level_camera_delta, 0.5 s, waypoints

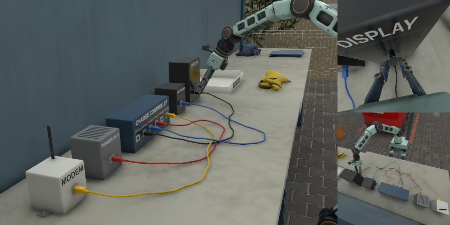R 137 415 1655, -47 87 18, 37 0 93, 33. Base. Camera 1345, -1 31 95, 100 4 0

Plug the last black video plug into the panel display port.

R567417474500500500500 B500500500
